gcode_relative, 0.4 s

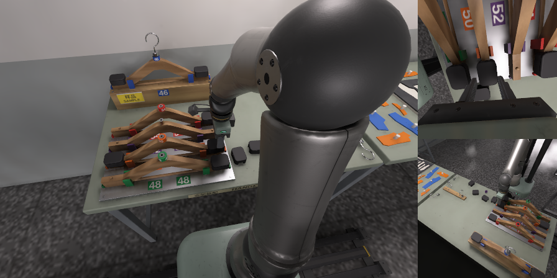R 412 34 94, 0 1 -100, 100 -5 0, 46. Base. Camera 7 138 626, 61 -10 -79, -16 -99 0

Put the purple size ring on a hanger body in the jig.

G91 G1 X-17.9 Y-64.9 Z2.5 A1.5 B0.8 C-14.7 S46.4
